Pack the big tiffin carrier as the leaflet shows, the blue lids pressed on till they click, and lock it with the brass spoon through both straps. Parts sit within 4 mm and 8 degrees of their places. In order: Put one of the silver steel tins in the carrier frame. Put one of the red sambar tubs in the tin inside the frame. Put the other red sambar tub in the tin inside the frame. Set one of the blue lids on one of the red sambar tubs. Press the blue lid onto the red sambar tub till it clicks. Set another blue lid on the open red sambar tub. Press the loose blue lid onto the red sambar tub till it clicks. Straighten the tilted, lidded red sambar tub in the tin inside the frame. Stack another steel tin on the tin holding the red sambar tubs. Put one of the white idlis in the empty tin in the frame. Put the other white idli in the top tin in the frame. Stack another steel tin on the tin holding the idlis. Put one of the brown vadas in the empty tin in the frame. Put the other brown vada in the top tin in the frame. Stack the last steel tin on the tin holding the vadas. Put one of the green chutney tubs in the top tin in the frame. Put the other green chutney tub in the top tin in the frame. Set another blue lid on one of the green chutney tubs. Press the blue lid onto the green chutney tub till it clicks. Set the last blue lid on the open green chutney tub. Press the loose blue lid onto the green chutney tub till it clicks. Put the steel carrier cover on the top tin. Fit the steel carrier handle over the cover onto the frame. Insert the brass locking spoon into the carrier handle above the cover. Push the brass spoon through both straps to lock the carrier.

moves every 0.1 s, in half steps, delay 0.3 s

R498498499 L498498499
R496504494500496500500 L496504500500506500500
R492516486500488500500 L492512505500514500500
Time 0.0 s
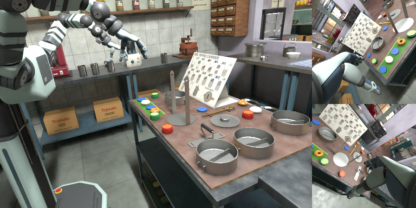C523 R470533453500600500598500520081t513490603i518589604m503590605r489590602e400476398 L436548554500600499402500480080t513510603i518411604m503411605r489410602e355485583

R487526478500478500500 L488518510500524500500
R485536471501470498500 L486524514501534498500
R483542466501466498500 L484528515501538498500
R483542466500466500500 L483530517500538500500
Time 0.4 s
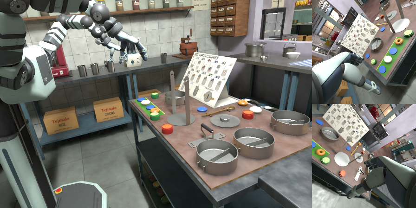C523 R470534452500600499597501524081t513490603i518589604m503590605r489590602e400477396 L436549555500600499401500484080t513510603i518411604m503411605r489410602e354487585

R483542466500466500500 L483530517500538500500
R483544466500466500500 L485530518500538500500
R483542466500466500500 L485530518500538500500
R483544466500466500500 L483530517500538500500
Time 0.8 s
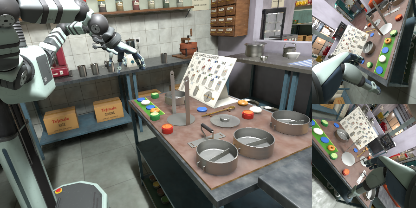C523 R466544444500600499587500550081t513490603i518589604m503590605r489590602e399484383 L432556559501600500401501515080t513510603i518411604m503411605r489410602e348496593

R483544466501464498500 L483528517500538500500
R483542466501464498500 L483528517500538500500
R483542466500466500500 L484528515500538500500
R483544466500466500500 L483530517500538500500
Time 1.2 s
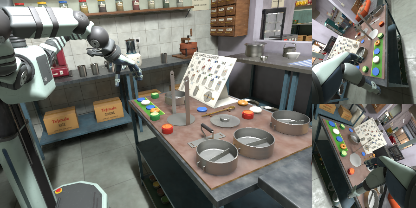C523 R463554437501600500571500570081t513490603i518589604m503590605r489590602e397494373 L429563563501600499410501543080t513510603i518411604m503411605r489410602e343505597

R483544466500466500500 L485530518500538500500
R483542466500466500500 L485528518500538500500
R483542466500466500500 L485524516500534500500
R485542467500466500500 L487518512501526498500
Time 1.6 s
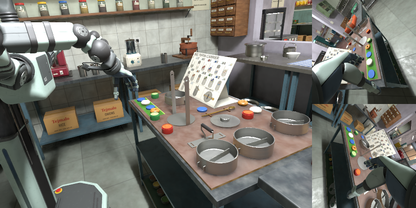C523 R460563430501600500552499585081t513490603i518589604m503590605r489590602e395502366 L426569567501600499423501564080t513510603i518411604m503411605r489410602e342509599

R485536471500472500500 L491512507500516500500
R487526478498478499500 L495504502500506500500
R492516486498486499500
hold
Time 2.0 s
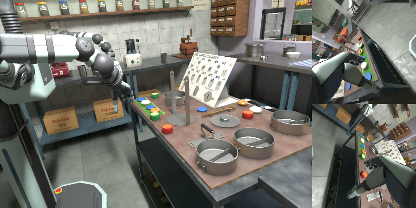C523 R456573422501600501526499597081t513490603i518589604m503590605r489590602e394507364 L424575570501600499443502582080t513510603i518411604m503411605r489410602e344510599

hold
hold
hold
R496498499
Re503508499 L496498499
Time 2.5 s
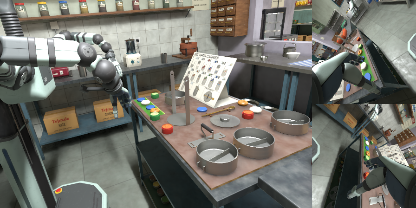C523 R455577420501600500518500598081t513490603i518589604m503590605r489590602e395507364 L423575570501600499444502583080t513510603i518411604m503411605r489410602e345509598

R496498500
hold
L498498499
hold
B500499501
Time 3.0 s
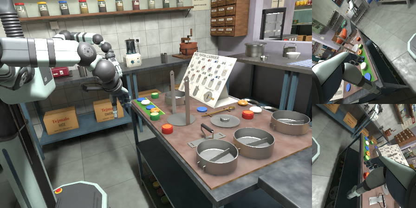C523 R455576420501600500518500598081t513490603i518589604m503590605r489590602e395509363 L423575570501600499444501583080t513510603i518411604m503411605r489410602e345509599

B502495505
B505487513
B508478522
B511469530
R501502492 B515462538
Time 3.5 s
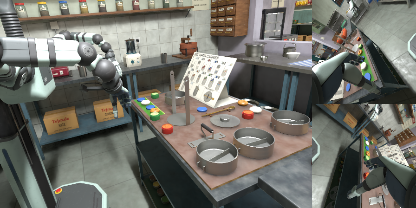C523 R455576420501600500517500598081t513490603i518589604m503590605r489590602e396509363 L423575570501600499443502582080t513510603i518411604m503411605r489410602e344509598

B518455544
B520450550
B522445555
B524442559
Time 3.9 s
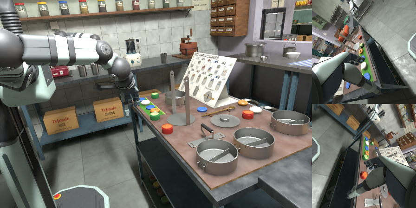C523 R467576420501600500509500600081t513490603i518589604m503590605r489590602e413509358 L421575567501600499436502577080t513510603i518411604m503411605r489410602e341509587

B526439562
B526437563
B526436564
B525439562
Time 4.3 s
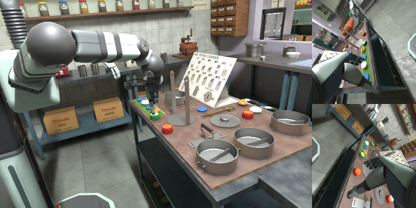C523 R486576422501600500494500600081t513490603i518589604m503590605r489590602e446508352 L420575561502600499426502567080t513510603i518411604m503411605r489410602e337509566

B524441560
B523443557
B521448552
B519454547
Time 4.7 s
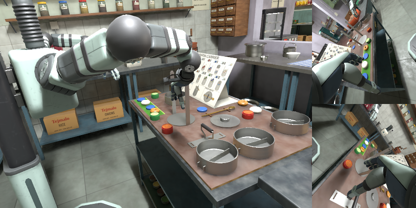C523 R514577429500600500473500596081t513490603i518589604m503590605r489590602e485508352 L420575550501600500413501550080t513510603i518411604m503411605r489410602e336509542

B516460541
B513467533
B509475524
B506484515
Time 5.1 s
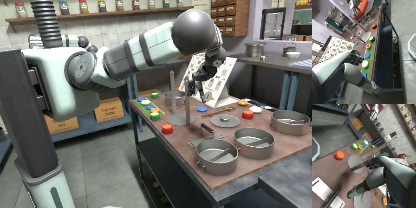C523 R531577438500600500459500591081t513490603i518589604m503590605r489590602e517508359 L420575544501600500407501537080t513510603i518411604m503411605r489410602e339509521

B503493507
hold
hold
hold
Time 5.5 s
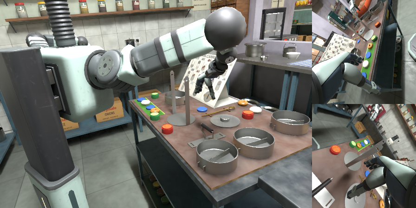C523 R542577445500600500451500587081t513490603i518589604m503590605r489590602e532509363 L421575541501600500404501528080t513510603i518411604m503411605r489410602e342510512

hold
hold
hold
hold
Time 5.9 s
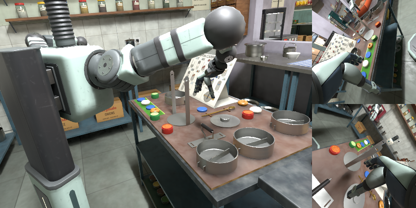C523 R541576446501600500450500587081t513490603i518589604m503590605r489590602e532509364 L420575541502600500404502527080t513510603i518411604m503411605r489410602e342509512

hold
R514506480502502501500
R535514458504504501500
R553520439503504503500
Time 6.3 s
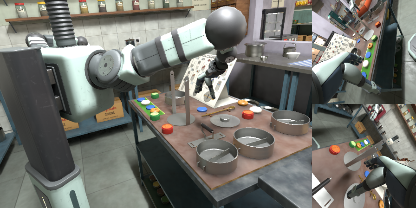C523 R542576446501600500450500587081t513490603i518589604m503590605r489590602e532509364 L421575541501600500404501527080t513510603i518411604m503411605r489410602e343509512

R562524425505504504500
R566526420506506502500
R568526421506506502500
R567526423505506504500
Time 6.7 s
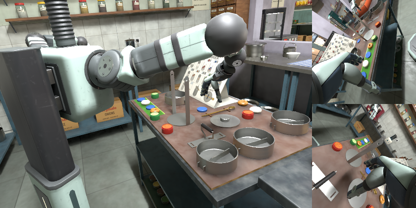C523 R547578440500600502452498588081t513490603i518589604m503590605r489590602e532512359 L421575541502600500404502527080t513510603i518411604m503411605r489410602e343509512

R567530423503506503500
R565532424504506501500
R565532424506506502500
R558536430504506501500
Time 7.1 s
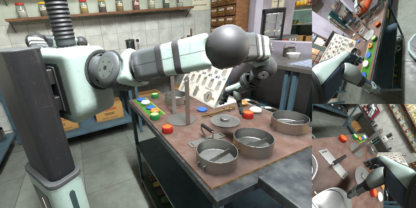C523 R564585421496600507456492590081t513490603i518589604m503590605r489590602e531518355 L421575540502600500404501527080t513510603i518411604m503411605r489410602e343509512

R550544440504504501500
R534548460502504501500
R515546478500502500500
R504528491
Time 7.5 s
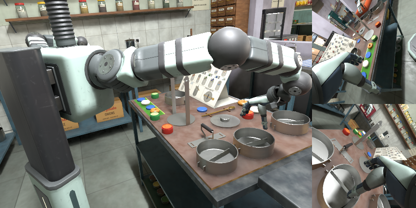C523 R577592407495599511460488591081t513490603i518589604m503590605r489590602e533519359 L421575541502600500404501527080t513510603i518411604m503411605r489410602e343509512

R499508497
hold
hold
hold
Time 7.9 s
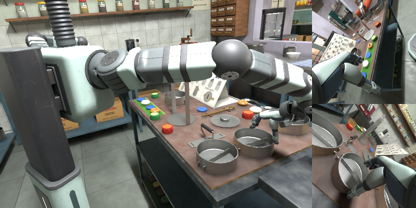C523 R583602400494599512462486591081t513490603i518589604m503590605r489590602e535526362 L421575540501600500404501527080t513510603i518411604m503411605r489410602e343509512

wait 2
Ri501500500r500493501
Rm501500500r500468497
Ri502500500m502500500r501447476
Rr502454458
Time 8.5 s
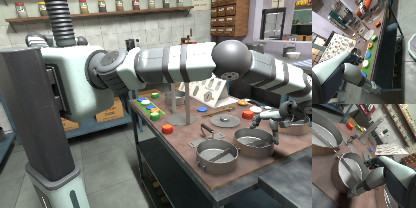C523 R584602400494599512462487591081t513490603i518589604m503590605r489590602e535526362 L421575540502600500404501527080t513510603i518411604m503411605r489410602e343509512

Rr502476461
Rr501494478
Rr501499493
Rr500500495
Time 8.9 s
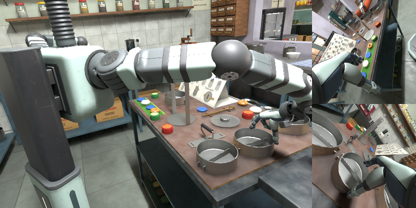C523 R584602400494599512462487591081t513490603i520589604m505590605r491535572e535526362 L421575540502600500404501527080t513510603i518411604m503411605r489410602e343509512

R494502498500504500500
R489508496500510500500
R486512497500512500500r500500499
R486514497501510498500
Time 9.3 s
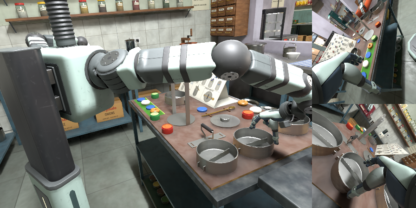C523 R584602400494599512462487591081t513489603i520589604m505590605r492533559e535526362 L421575540502600500404501527080t513510603i518411604m503411605r489410602e343509512

R491520496501508498500
R494528498
R496534499
R498536499
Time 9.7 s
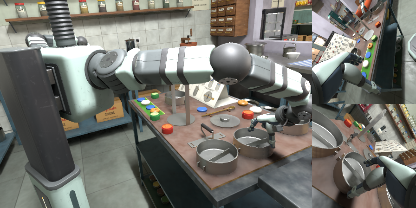C523 R581606399496599513470487594081t513489603i520589604m505590605r492534556e533527357 L421575540502600500404501527080t513510603i518411604m503411605r489410602e343509512

R499534497
R499530497
R496522499
R496510499
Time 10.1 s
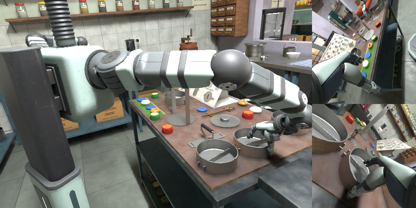C523 R581613399495599513470487595081t513489603i520589604m505590605r492534556e534530358 L421575541502600500404501527080t513510603i518411604m503411605r489410602e343509512

hold
hold
Ri500494501m500497500
Ri500492501m500495500
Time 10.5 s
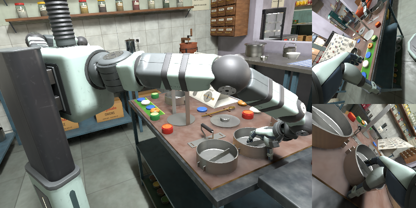C523 R581618399496599513470486595081t513489603i520589604m505590605r492534556e534533359 L421575540502600500404501527080t513510603i518411604m503411605r489410602e343509512

R498498499m500495500
Ri500500501m500495500
Ri500501500m500495500
Rm500495500
Ri500501500m500499500
Rt500509502i500498500m500497500r500500499
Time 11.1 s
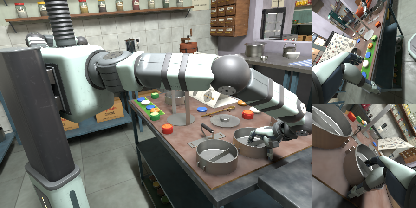C523 R581618399496599513470486595081t513489603i520584605m505584605r492534556e534533359 L421575541502600500404501527080t513510603i518411604m503411605r489410602e343509512

Rm500498500r500500498
Rt500509503i500495501m500495500
Ri500495501m500494500
Rr500501499
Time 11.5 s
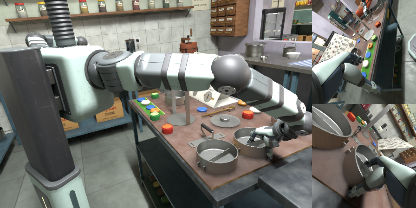C523 R581617399496599513470486595081t513490603i520585606m505582605r492534556e534533359 L421575541502600500404501527080t513510603i518411604m503411605r489410602e343509512

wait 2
R498480499498502499500t499504501
R496456505498506499500
R489438528500514500500e486478469
R477430549499520502500t500507501m500494500r500500499e481496461
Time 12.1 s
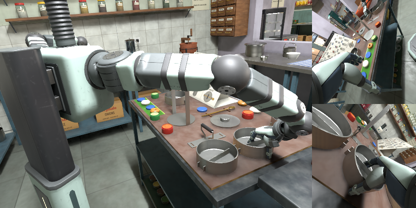C523 R581617399496599513470486594074t513495605i520583606m505580605r492534553e534533359 L421575541502600500404501527080t513510603i518411604m503411605r489410602e343509512

R465432566499524504500t501508502i500500499m500497500
R459436576499528504500t501509501i500500499m500497500
R459440576499530502500t500508501i500499499m500497500
R459438576499532502500t500491498i501512497m500499500r500499503
